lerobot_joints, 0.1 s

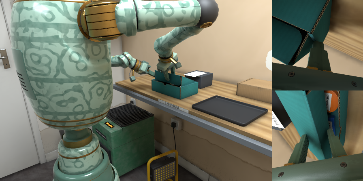R joints 101 27 -117 108 64 -56 22, 519 -46 123, 49 29 -82, -86 -1 -52, 39. L joints 39 35 -60 112 22 -62 84, 534 81 95, 77 -35 -53, 25 93 -26, 0. Torso joints 348. Base. Camera -241 -794 396, 55 77 -31, 80 -59 -5
{"right_j1.pos": 100.6, "right_j2.pos": 27.2, "right_j3.pos": -116.6, "right_j4.pos": 108.5, "right_j5.pos": 63.9, "right_j6.pos": -55.7, "right_j7.pos": 21.5, "right_grip.pos": 36, "left_j1.pos": 39.4, "left_j2.pos": 34.7, "left_j3.pos": -60.3, "left_j4.pos": 112.1, "left_j5.pos": 21.9, "left_j6.pos": -61.8, "left_j7.pos": 83.9, "left_grip.pos": 0, "t1.pos": 347.9, "forward.pos": 0.0, "left.pos": 0.0, "turn_left.pos": 0.0}

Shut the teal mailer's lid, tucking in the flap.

{"right_j1.pos": 98.3, "right_j2.pos": 27.7, "right_j3.pos": -116.5, "right_j4.pos": 109.5, "right_j5.pos": 57.9, "right_j6.pos": -57.1, "right_j7.pos": 25.0, "right_grip.pos": 35, "left_j1.pos": 39.6, "left_j2.pos": 34.3, "left_j3.pos": -60.7, "left_j4.pos": 111.2, "left_j5.pos": 22.4, "left_j6.pos": -61.9, "left_j7.pos": 83.6, "left_grip.pos": 0, "t1.pos": 347.4, "forward.pos": 0.0, "left.pos": 0.0, "turn_left.pos": 0.0}
